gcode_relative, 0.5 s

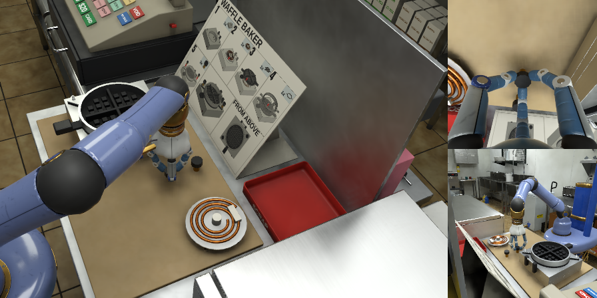R 541 81 48, 0 1 -100, 35 94 0, 23, tips 0 -19 145, 18 10 146, -16 10 145. Base. Camera 256 -578 938, 37 56 -74, 88 -46 8

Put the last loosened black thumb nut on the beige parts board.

G91 G1 X0.5 Y0.1 Z1.1 A0.0 B0.0 C0.0 S28.8
M100 (thumb) 0.0 -20.1 8.7
M100 (index) 26.3 15.3 14.2
M100 (middle) -21.5 13.1 11.4
